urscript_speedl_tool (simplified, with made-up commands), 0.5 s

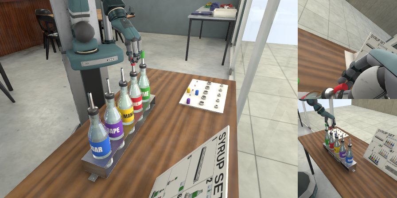R -60 226 630, 0 100 0, 58 0 -81, 10, tips 15 32 124, 24 57 125, 7 56 126. Base. Camera 506, 0 54 84, 100 1 0

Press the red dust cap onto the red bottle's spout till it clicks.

speedl(in_tool([0.000, 0.000, -0.006, 0.00, 0.00, 0.00]), a=5)
rq_move(228)
set_thumb([-0.001, -0.009, 0.003])
set_index([0.001, 0.006, 0.001])
set_middle([0.000, 0.006, 0.002])
set_base([0.000, 0.000, 0.000])
